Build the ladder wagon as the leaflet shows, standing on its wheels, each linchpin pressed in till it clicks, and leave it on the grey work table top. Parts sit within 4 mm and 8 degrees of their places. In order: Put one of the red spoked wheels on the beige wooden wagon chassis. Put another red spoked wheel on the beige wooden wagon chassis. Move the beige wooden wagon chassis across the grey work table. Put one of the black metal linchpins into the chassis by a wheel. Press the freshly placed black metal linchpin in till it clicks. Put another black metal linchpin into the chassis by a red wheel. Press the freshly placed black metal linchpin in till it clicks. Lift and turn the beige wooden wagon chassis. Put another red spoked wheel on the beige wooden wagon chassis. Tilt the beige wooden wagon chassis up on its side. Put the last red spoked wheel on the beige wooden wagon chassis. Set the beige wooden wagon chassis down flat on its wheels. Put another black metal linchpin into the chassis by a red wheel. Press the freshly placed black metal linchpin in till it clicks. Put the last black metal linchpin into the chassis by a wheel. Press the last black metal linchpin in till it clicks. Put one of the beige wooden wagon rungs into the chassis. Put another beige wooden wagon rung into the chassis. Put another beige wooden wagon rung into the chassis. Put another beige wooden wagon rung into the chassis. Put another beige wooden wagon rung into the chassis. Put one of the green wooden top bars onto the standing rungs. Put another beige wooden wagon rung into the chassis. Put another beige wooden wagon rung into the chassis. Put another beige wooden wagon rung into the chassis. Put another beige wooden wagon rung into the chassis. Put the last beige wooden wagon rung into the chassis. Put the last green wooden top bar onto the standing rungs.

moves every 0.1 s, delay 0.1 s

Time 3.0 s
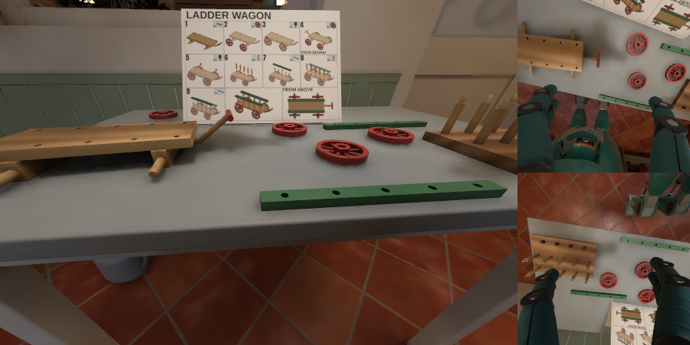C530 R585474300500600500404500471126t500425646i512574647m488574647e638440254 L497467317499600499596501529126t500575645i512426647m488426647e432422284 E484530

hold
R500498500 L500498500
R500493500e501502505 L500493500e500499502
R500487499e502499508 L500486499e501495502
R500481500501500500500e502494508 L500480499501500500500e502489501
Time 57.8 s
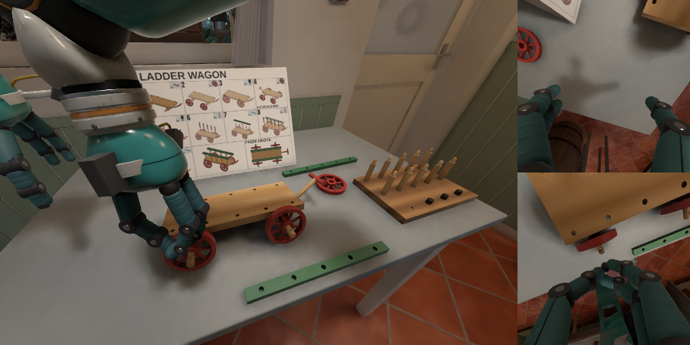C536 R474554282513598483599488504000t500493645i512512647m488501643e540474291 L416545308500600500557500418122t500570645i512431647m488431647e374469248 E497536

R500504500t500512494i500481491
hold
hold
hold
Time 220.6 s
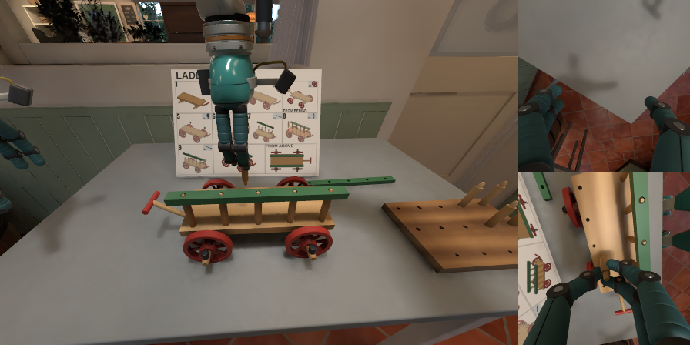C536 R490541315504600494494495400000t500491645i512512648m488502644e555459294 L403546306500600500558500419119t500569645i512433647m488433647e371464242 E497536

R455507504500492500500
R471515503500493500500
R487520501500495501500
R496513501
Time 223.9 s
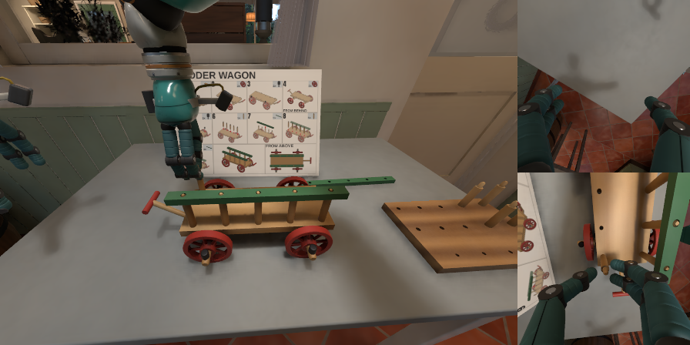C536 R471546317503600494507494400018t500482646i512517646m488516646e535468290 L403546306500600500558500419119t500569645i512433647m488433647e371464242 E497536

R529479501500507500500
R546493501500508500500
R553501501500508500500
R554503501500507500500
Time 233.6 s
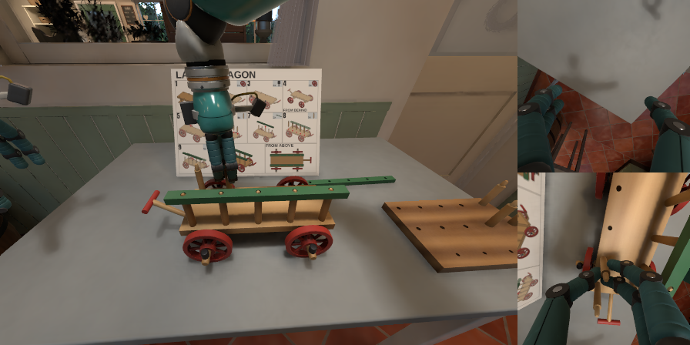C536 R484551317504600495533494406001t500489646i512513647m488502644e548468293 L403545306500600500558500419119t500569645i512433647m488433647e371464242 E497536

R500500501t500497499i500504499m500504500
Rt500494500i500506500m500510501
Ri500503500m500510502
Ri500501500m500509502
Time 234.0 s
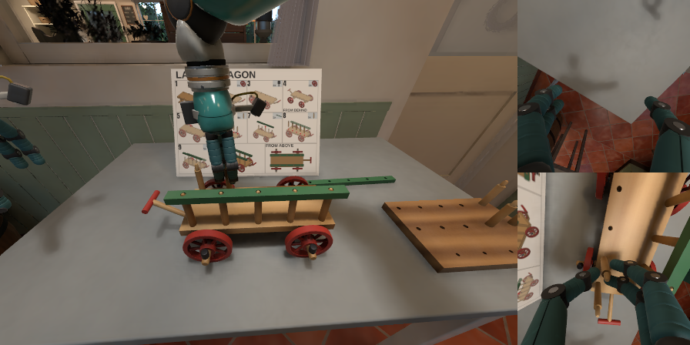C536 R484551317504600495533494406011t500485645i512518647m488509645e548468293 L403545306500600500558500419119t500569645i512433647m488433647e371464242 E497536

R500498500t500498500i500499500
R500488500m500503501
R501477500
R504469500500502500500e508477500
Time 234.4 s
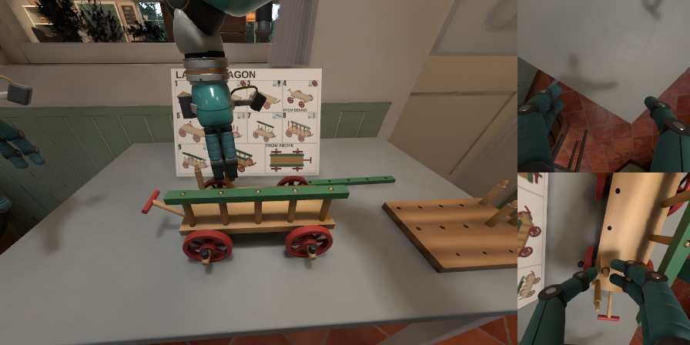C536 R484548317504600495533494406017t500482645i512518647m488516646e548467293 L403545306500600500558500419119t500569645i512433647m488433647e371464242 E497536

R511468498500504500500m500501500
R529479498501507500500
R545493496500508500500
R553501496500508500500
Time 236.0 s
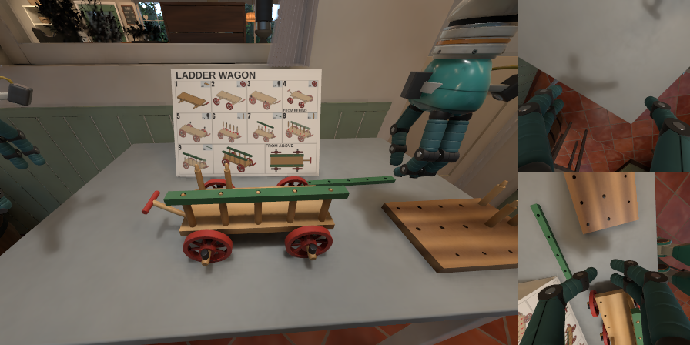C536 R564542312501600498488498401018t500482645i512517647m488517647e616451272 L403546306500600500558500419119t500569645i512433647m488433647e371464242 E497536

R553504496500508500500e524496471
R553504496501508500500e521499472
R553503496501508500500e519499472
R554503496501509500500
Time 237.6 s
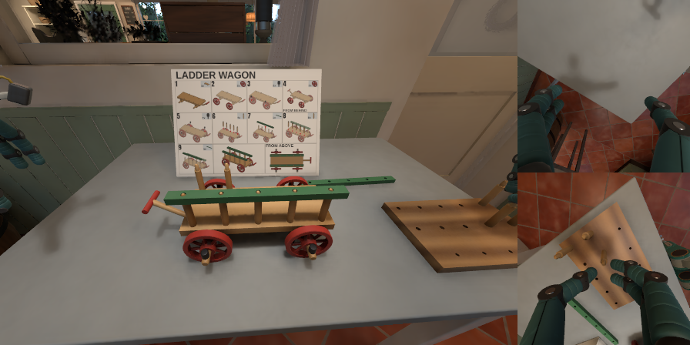C536 R616555308500600499457499410018t500482645i512517647m488517647e634454248 L403545306500600500558500419119t500569645i512433647m488433647e371464242 E497536

R500518500
R500516500
R500514500t500504500i500495500m500496500e497503506
R500509500t500505500m500495500
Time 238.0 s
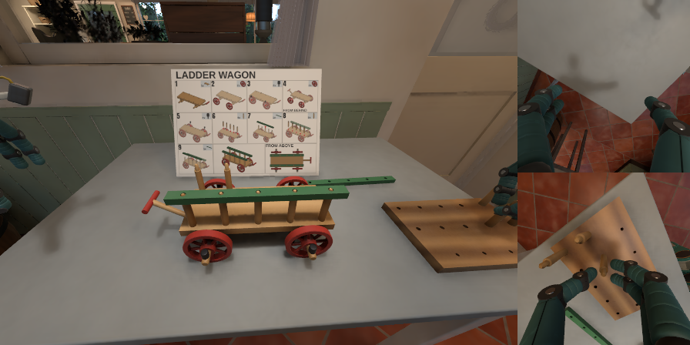C536 R616563308500600499457499410018t500482645i512517647m488517646e633457251 L403545306500600500558500419119t500569645i512433647m488433647e371464242 E497536

R500503500i500494500m500495500
R500502499500500499500t500505500i500494500m500495500
R500500500t500505500i500494500m500495500
Rt500499500i500499499m500495500
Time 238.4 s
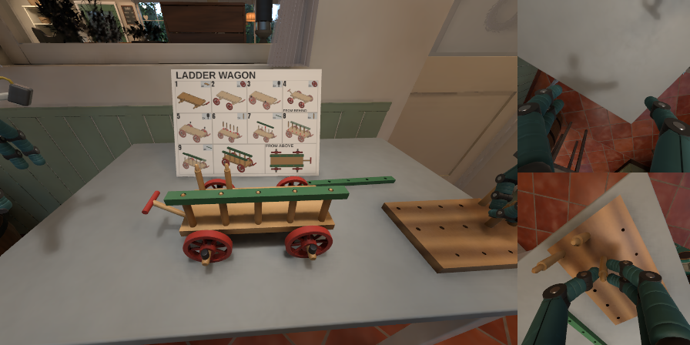C536 R616564308500600500457500410006t500487646i512511647m488511647e633458253 L403546306500600500558500419119t500569645i512433647m488433647e371464242 E497536

Rt500499500m500495500
Rt500503499i500496499m500499500
Rt500508497i500494498m500498498
Rt500511496i500491497m500496497
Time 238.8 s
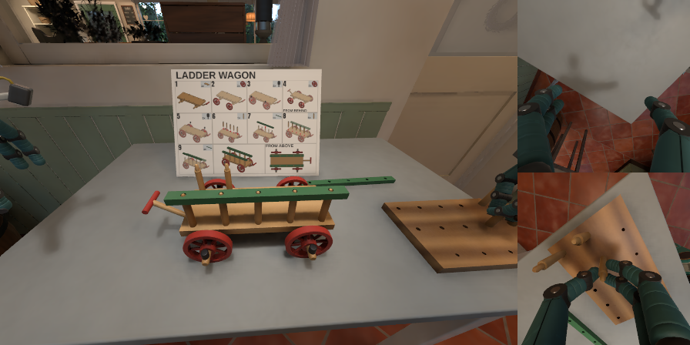C536 R616564308500600499457500410004t500488646i512511647m488507647e633458253 L403546306500600500558500419119t500569645i512433647m488433647e371464242 E497536

Rt500511495i500490496m500495497
R500498500t500509496i500489496
R500488500500499500500
R496477501500497500500m500499500
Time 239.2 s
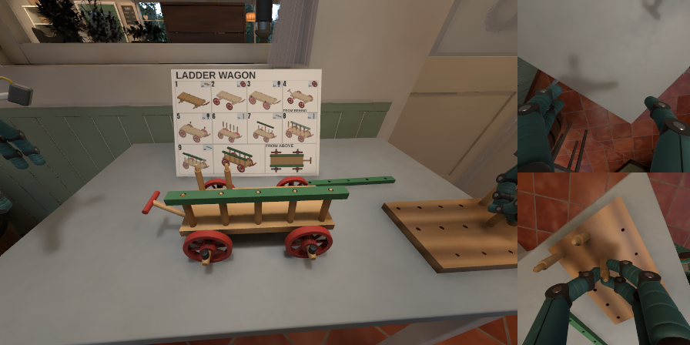C536 R616563308501600499457500410000t500491645i512511647m488502644e633458252 L403546306500600500558500419119t500569645i512433647m488433647e371464242 E497536

R480474502500493500500
R464477503499489500500
R452484505499487499500
R447490505499487499500
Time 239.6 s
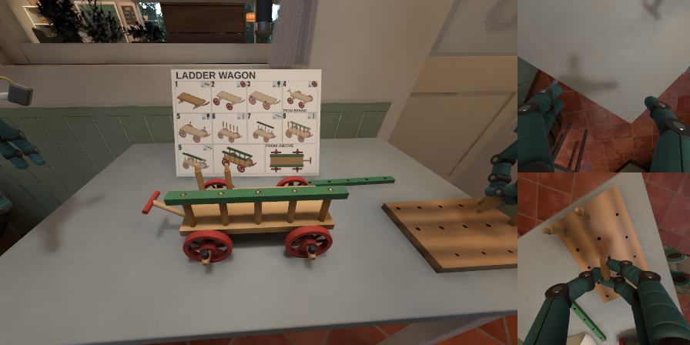C536 R606553309501600499468500405000t500491645i512512648m488502644e633454251 L403546306500600500558500419119t500569645i512433647m488433647e371464242 E497536

R446493505499487500500e483498526
R446493506499488500500e480497528
R446493505499488500500e477499529
R446494505499488500500
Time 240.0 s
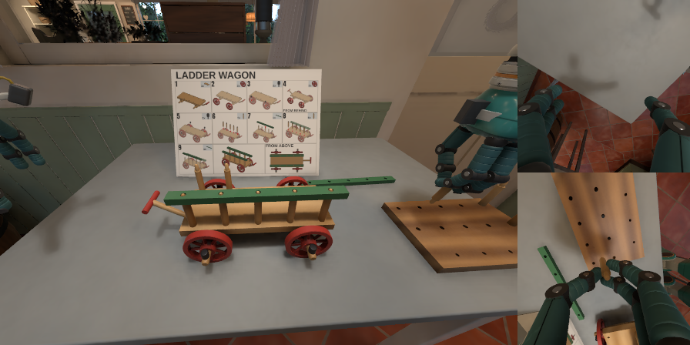C536 R582549311502600498487499401000t500491645i512512648m488502644e625453262 L403546306500600500558500419119t500569645i512433647m488433647e371464242 E497536

R446493505499488500500
R446494505499488500500t500507498i500487495
R446493505499487500500
R446493505499487500500e463499527
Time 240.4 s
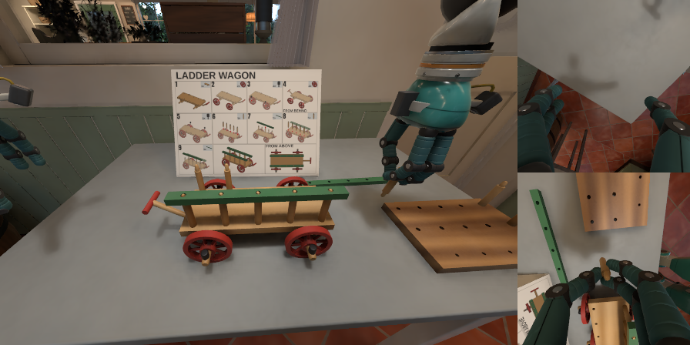C536 R558547313503600497506497400000t500491645i512512648m488502644e613454275 L403546306500600500558500419119t500569645i512433647m488433647e371464242 E497536

R446493505499488499500
R446493505500488499500
R447492505500488500500
R446493505499488500500
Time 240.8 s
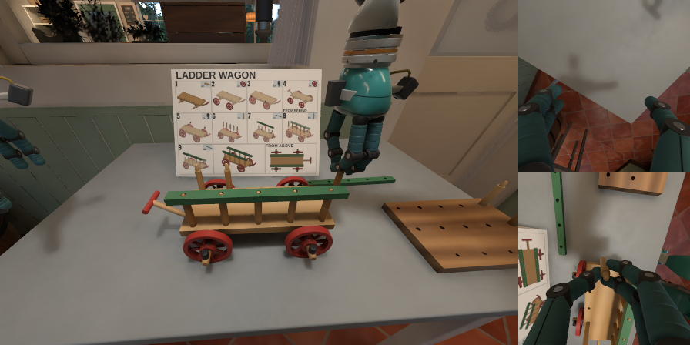C536 R534543315505600497525496403000t500491645i512512648m488502644e596454286 L403546306500600500558500419119t500569645i512433647m488433647e371464242 E497536

R446493505499488500500
R446494505500487500500
R448497505500487500500
R453502504499487500500
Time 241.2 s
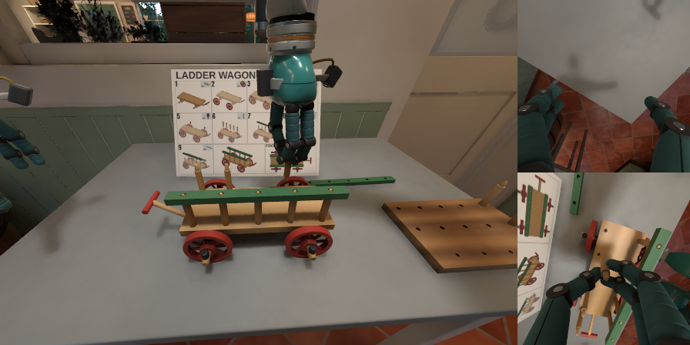C536 R507540317507600497546494411000t500491645i512512648m488502644e570457293 L403546306500600500558500419119t500569645i512433647m488433647e371464242 E497536

R469511503500490500500
R485518502500492500500
R495514501
hold
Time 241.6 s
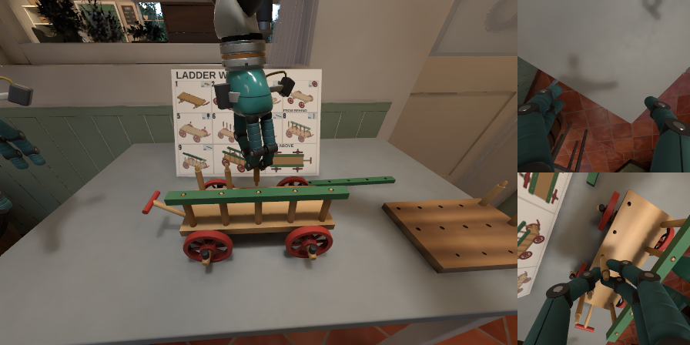C536 R498546318507600497556493417000t500491645i512512648m488502644e561462294 L403546306500600500558500419119t500569645i512433647m488433647e371464242 E497536

hold
hold
R501501500
R501502499
R501504499500499500500
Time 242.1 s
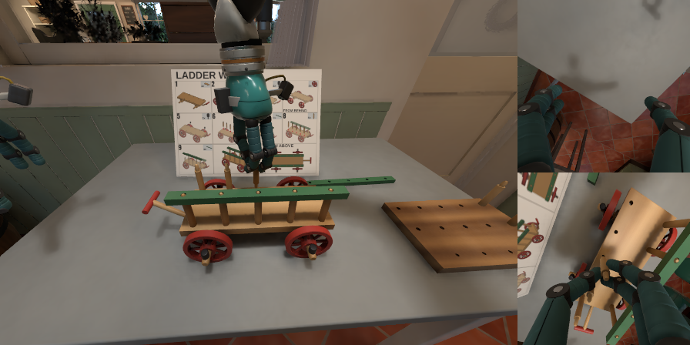C536 R498546318507600497556494417000t500491645i512512648m488502644e561462294 L403546306500600500558500419119t500569645i512433647m488433647e371464242 E497536

R500505499
R500505499
R500505500
R500505500
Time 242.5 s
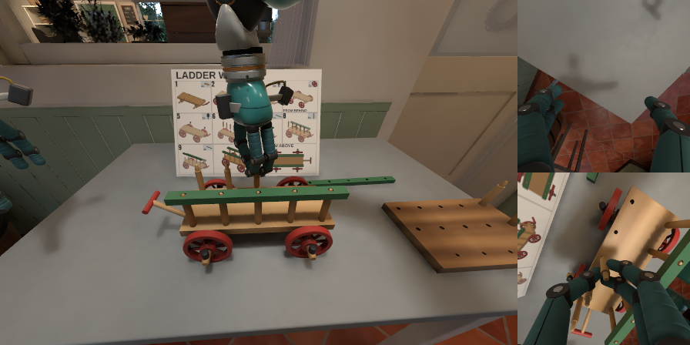C536 R499548318507600497557494418000t500491645i512512648m488502644e561463294 L403546306500600500558500419119t500569645i512433647m488433647e371464242 E497536

R500505500
R500505500
R500505500
R500505500
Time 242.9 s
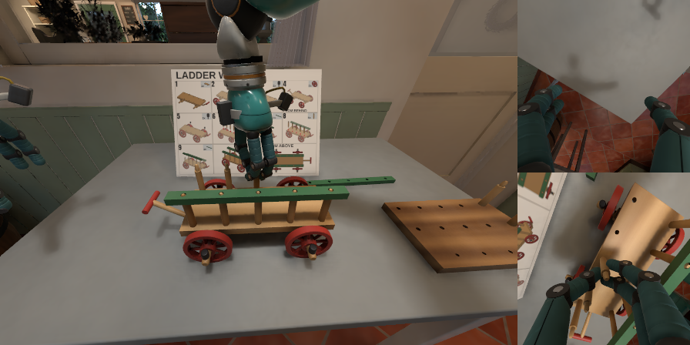C536 R499551318507600497557494418000t500491645i512512648m488502644e560465294 L403546306500600500558500419119t500569645i512433647m488433647e371464242 E497536

hold
R500501500
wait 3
R500500500t500505498i500490496
Rt500502499i500496499
Rt500499500i500501500m500501500
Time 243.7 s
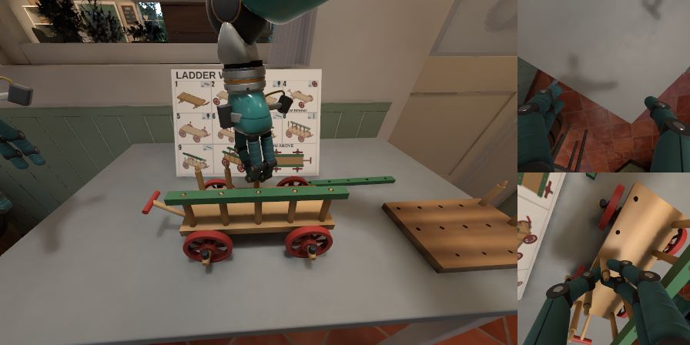C536 R499551318507600497557494418000t500491645i512512648m488502644e560466294 L403546306500600500558500419119t500569645i512433647m488433647e371464242 E497536

Rt500498500i500502500m500503500
Rt500497500i500503499m500504500
R500499500t500496500i500504499m500505500
Rt500493500i500505499m500510502
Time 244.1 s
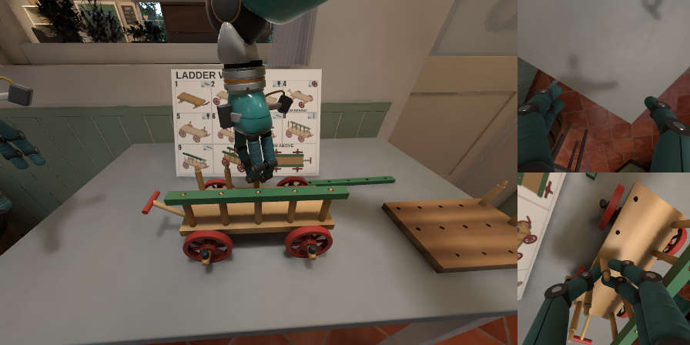C536 R499551318507600497557494418005t500488645i512515648m488505644e560466294 L403546306500600500558500419119t500569645i512433647m488433647e371464242 E497536

Rt500495500i500503499m500510502
Ri500501499m500508502
R500494500i500499500m500505501e499493500
R500483500
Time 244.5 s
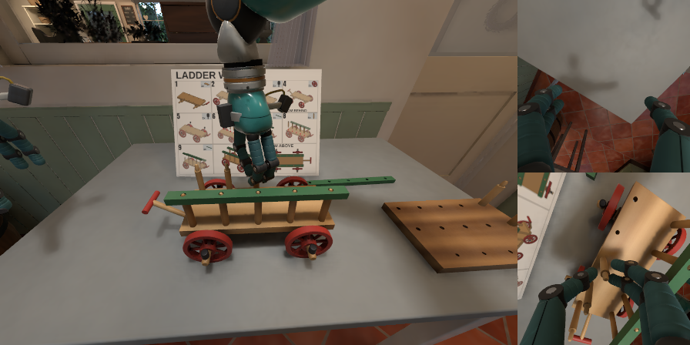C536 R499551318507600497557494418016t500483645i512518647m488514646e560465294 L403546306500600500558500419119t500569645i512433647m488433647e371464242 E497536

R502473500500502500500
R506468500500506500500
R517472501501509500500
R536486501501512500500
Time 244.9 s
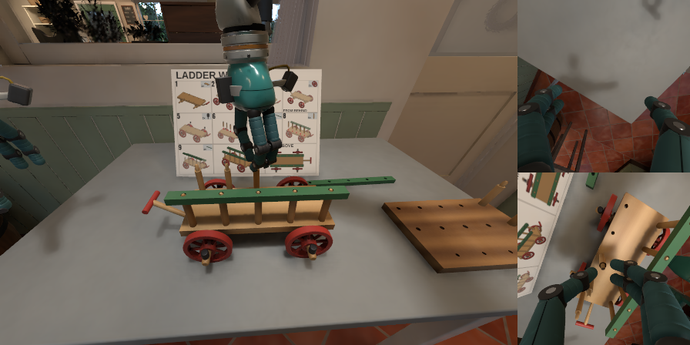C536 R500541318507600497553494416017t500482645i512517647m488516646e563458294 L403546306500600500558500419119t500569645i512433647m488433647e371464242 E497536

R549497501500514501500
R553502502500514501500
R553503502501514500500
R553504501501514500500
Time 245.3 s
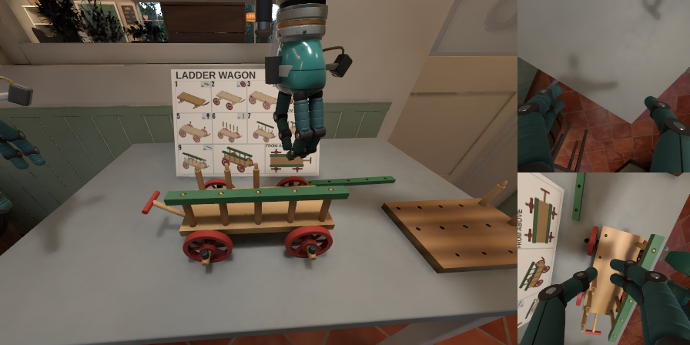C536 R519537319505600498536496407017t500482645i512517647m488516646e581454291 L403546306500600500558500419119t500569645i512433647m488433647e371464242 E497536

R553504501501514500500e540495484
R552504501500514500500e537495482
R552504502500514500500e535497480
R553503502501514500500
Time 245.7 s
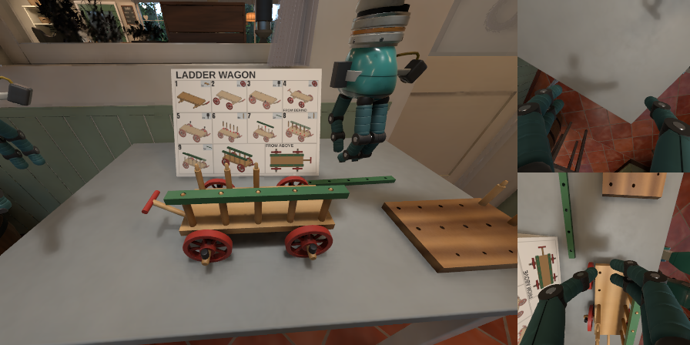C536 R542539319504600498515497401017t500482645i512517647m488516646e599452284 L403546306500600500558500419119t500569645i512433647m488433647e371464242 E497536

R553504501501514500500
R553505501501513500500
R552504502501513500500
R553503502501514500500
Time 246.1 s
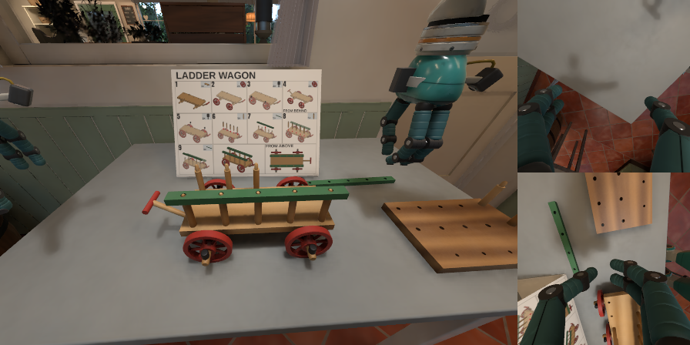C536 R565541320503600499494499400017t500482645i512517647m488516646e614452274 L403546306500600500558500419119t500569645i512433647m488433647e371464242 E497536

R553503502500514500500
R553503501500514501500e518498479
R553504501501514501500
R553503502501514500500
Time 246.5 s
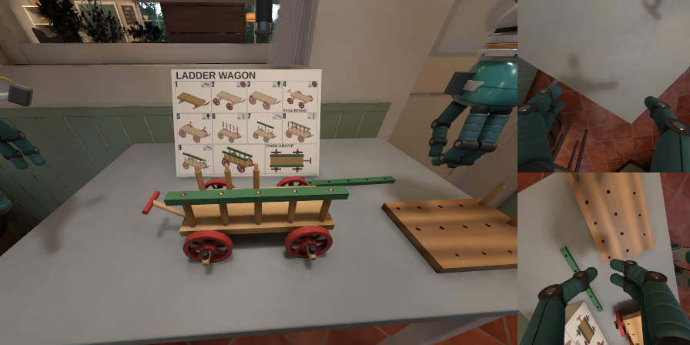C536 R589543321502600498472499404017t500482645i512517647m488516646e624452264 L403546306500600500558500419119t500569645i512433647m488433647e371464242 E497536

R552503502501513500500
R553504502501513500500
R551506501500514500500
R547510501500515500500
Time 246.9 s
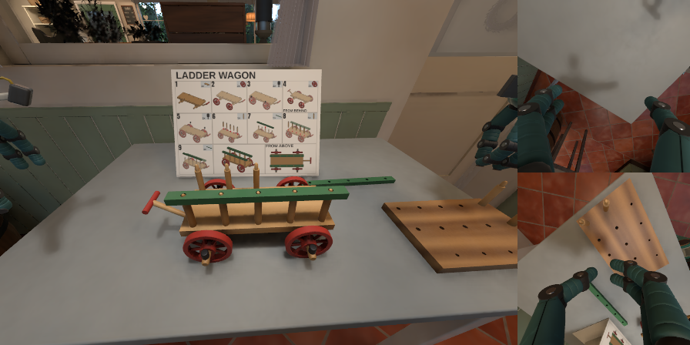C536 R612544322501600499453500412017t500482645i512517647m488516646e629453257 L403546306500600500558500419119t500569645i512433647m488433647e371464242 E497536

R537515501501513500500
R521520500501510500500
R508517500500506500500
R502508500
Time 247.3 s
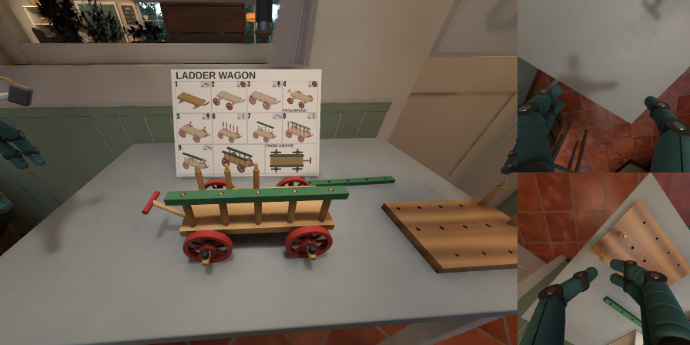C536 R627551323500600500437500423017t500482645i512517647m488516646e630458256 L403546306500600500558500419119t500569645i512433647m488433647e371464242 E497536

hold
hold
hold
R499508501501500500500
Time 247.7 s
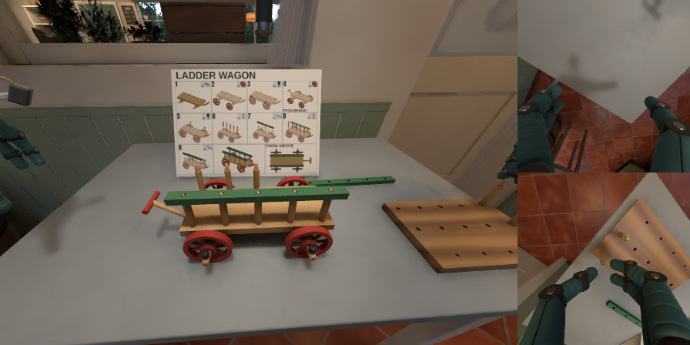C536 R628553323500600500435500424017t500482645i512517647m488516646e630459257 L403546306500600500558500419119t500569645i512433647m488433647e371464242 E497536

R499516502e497504506
R500519501
R500517501
R500516500
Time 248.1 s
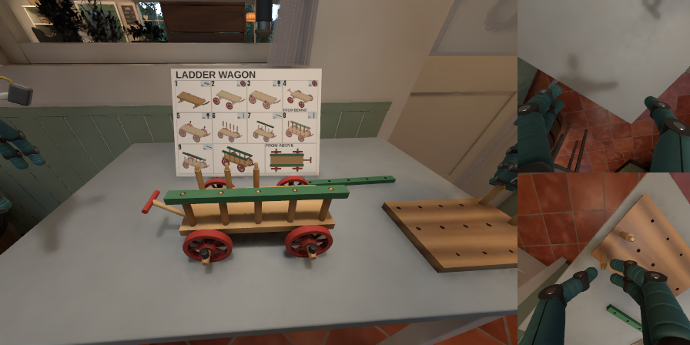C536 R628558323500600500435500424017t500482645i512517647m488516646e629460259 L403546305500600500558500419119t500569645i512433647m488433647e371464242 E497536

R500515499t500504500i500495500m500497501
R500509500t500505500i500494500m500496501
R500504500500500499500t500505500i500494499m500495500
Rt500505500i500494500m500494500
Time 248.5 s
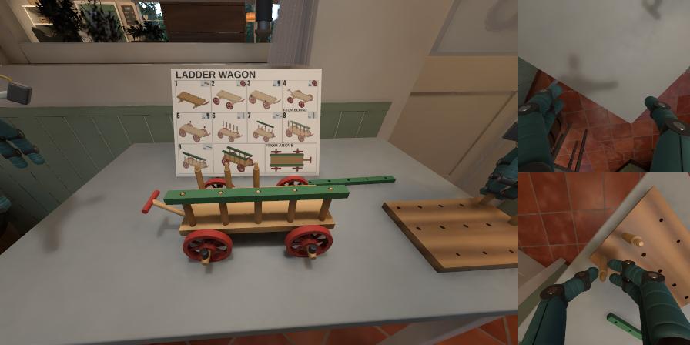C536 R628564323500600500435500424012t500485645i512514647m488515647e628463260 L403545306500600500558500419119t500569645i512433647m488433647e371463242 E497536

Rt500505500i500494500m500494500
Rt500499500i500499500m500495500
Ri500500499m500494500
Rt500505498i500495498m500498499
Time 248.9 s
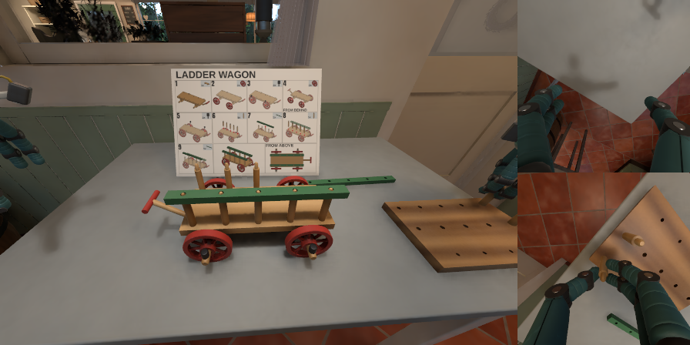C536 R628564323501600500435501424005t500488646i512511648m488508647e628463260 L403545306500600500558500419119t500569645i512433647m488433647e371463242 E497536

Rt500510496i500492497m500496497
Rt500512495i500490496m500495496
Rt500510496m500496498
R500498501i500489496m500498499
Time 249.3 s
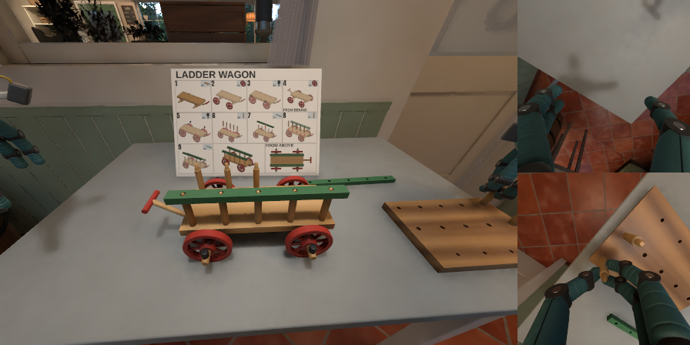C536 R628564323501600500435501424000t500490645i512511647m488503644e628463260 L403545306500600500558500419119t500569645i512433647m488433647e371463242 E497536

R499488501500499500500t500508497
R496477500500496500500
R482474499500491500500
R466477499499486500500
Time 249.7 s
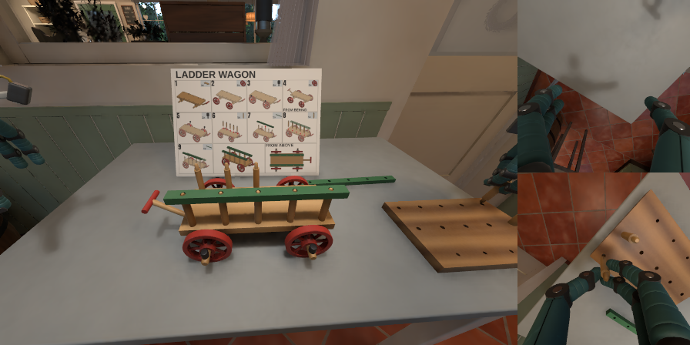C536 R627559323501600500437501422000t500491645i512512648m488502644e629461259 L403545306500600500558500419119t500569645i512433647m488433647e371463242 E497536

R454484500499484499500
R448490499499484499500
R446493498499484500500e489493513
R446493498499485500500
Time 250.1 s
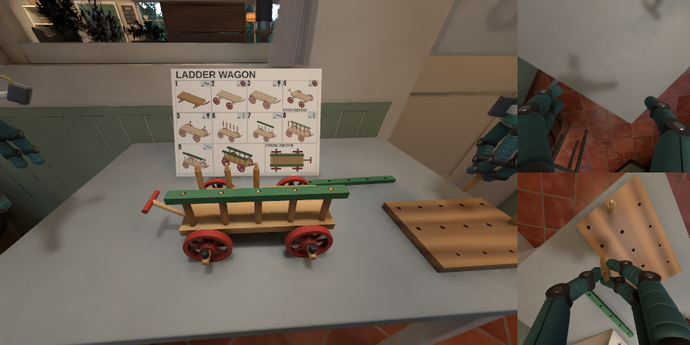C536 R609551323502600500456501410000t500491645i512512648m488502644e628456260 L403545306500600500558500419119t500569645i512433647m488433647e371463242 E497536

R446493499499485499500
R446494499498484499500
R446493499499485500500i500487495
R446493499499485500500
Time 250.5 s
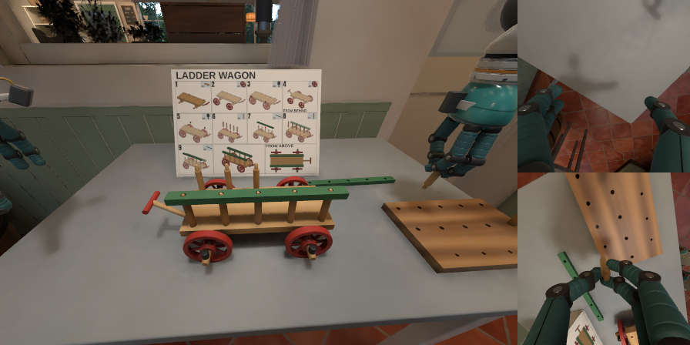C536 R585548322503600499479500402000t500491645i512512648m488502644e621454268 L403546306500600500558500419119t500569645i512433647m488433647e371464242 E497536

R446493498498484500500e474497523
R446492499499484500500e471496523
R446493499499485500500e470498523
R446493498499485500500e467500522
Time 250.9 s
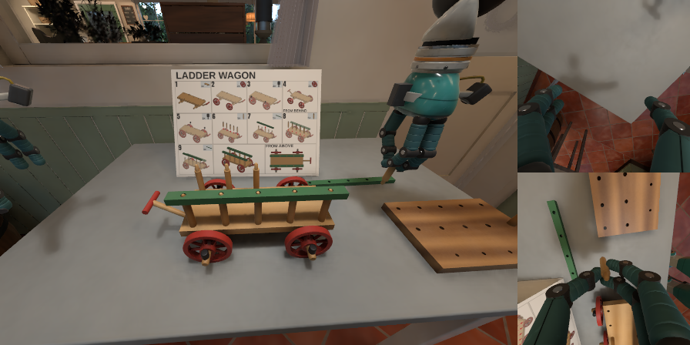C536 R561545321504600498503498400000t500491645i512512648m488502644e610453277 L403546306500600500558500419119t500569645i512433647m488433647e371464242 E497536

R447493498498485500500e465501521
R446491499499484500500
R446494498499484500500
R447493499499485500500
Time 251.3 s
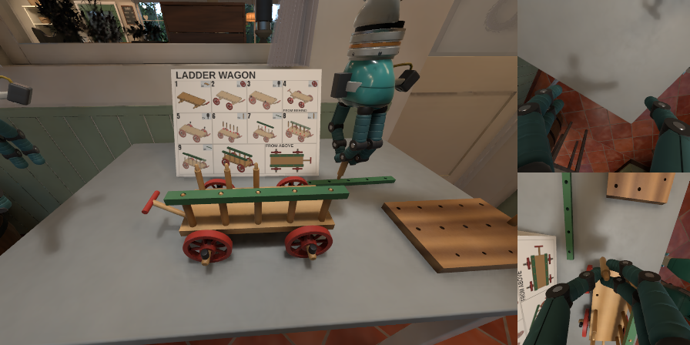C536 R537542320505600497527496404000t500491645i512512648m488502644e594453287 L403546306500600500558500419119t500569645i512433647m488433647e371464242 E497536

R450497499499485500500
R456504499499484500500
R471512499499487500500
R487518499499491500500
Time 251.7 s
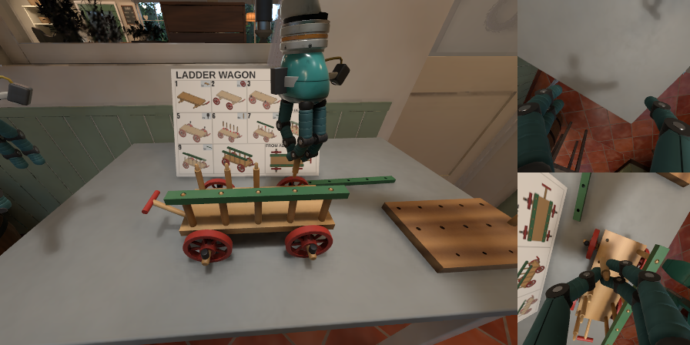C536 R516541319507600497549494413000t500491645i512512648m488502644e577456293 L403545306500600500558500419119t500569645i512433647m488433647e371464242 E497536

R497513500500495500500
hold
hold
hold
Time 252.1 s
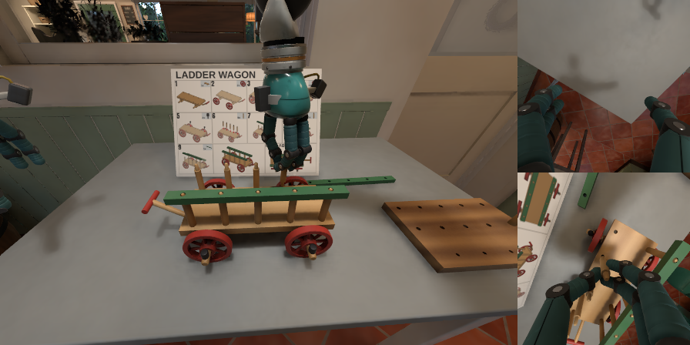C536 R512546319507600497557493418000t500491645i512512648m488502644e572459294 L403545306500600500558500419119t500569645i512433647m488433647e371464242 E497536

R500501500
R500503500
R500504500499500499500
R500505500
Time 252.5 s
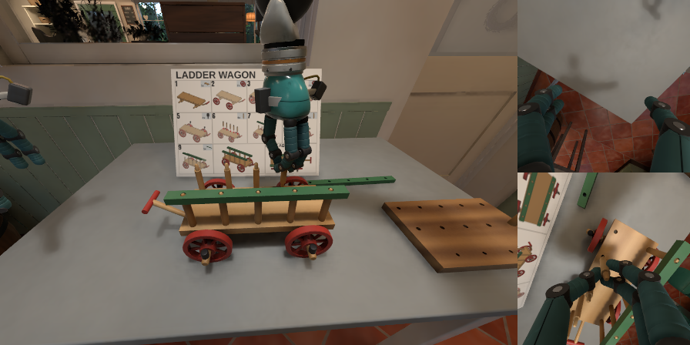C536 R512546319507600497556493418000t500491645i512512648m488502644e573460294 L403545306500600500558500419119t500569645i512433647m488433647e371464242 E497536

R500505500
R500505500
R500505500
R500505500
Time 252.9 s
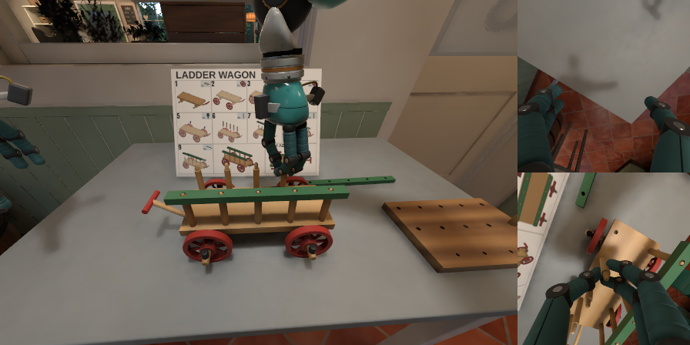C536 R512549319508600496556492418000t500491645i512512648m488502644e572462294 L403545306500600500558500419119t500569645i512433647m488433647e371464242 E497536

R500505500
R500505500t500506497i500486494
R500505500
R500503500
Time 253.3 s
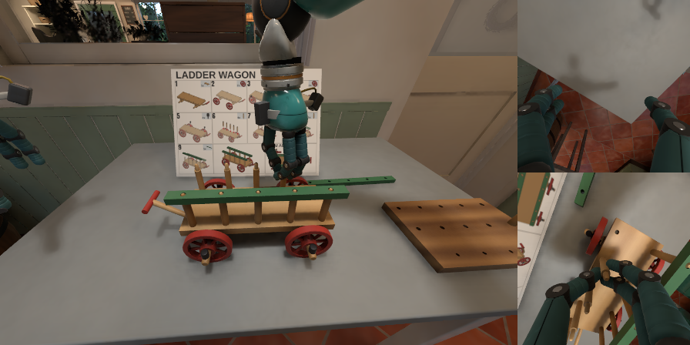C536 R512551319508600496556492418000t500490645i512511647m488502644e571463294 L403545306500600500558500419119t500569645i512433647m488433647e371464242 E497536

hold
hold
Rt500504499i500494498
R500499500t500501500i500499500
Rt500498500i500501500m500502500
